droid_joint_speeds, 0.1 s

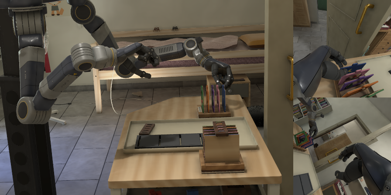R joints 60 27 -38 107 84 -71 -73, 515 -208 1112, 69 33 -64, 23 75 63, 36, tips 15 21 124, 24 72 126, 6 72 126, -10 40 66, -21 39 60. L joints 26 38 -17 64 50 -57 12, 672 217 953, 20 -70 -68, -96 -27 -1, 7, tips 14 -36 125, 24 -58 125, 6 -58 126, -10 -43 56, -22 -42 51. Torso joints 642. Base. Camera 1021 -1679 1446, -32 91 -27, 95 32 -6

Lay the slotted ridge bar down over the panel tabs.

[0.00, 0.00, 0.00, 0.00, 0.00, 0.00, 0.00, 0.62, 0.000, 0.000, 0.000, 0.000, 0.000, 0.000, 0.000, 0.000, 0.000, 0.000, 0.000, 0.000, 0.000, 0.000, 0.000, 0.01, 0.10, 0.01, 0.18, -0.10, -0.20, 0.22, 0.89, 0.000, 0.000, 0.000, 0.000, 0.000, 0.000, 0.000, 0.009, -0.012, 0.000, 0.030, 0.020, 0.003, 0.011, 0.043, 0.000, 0.000, 0.000, 0.00]
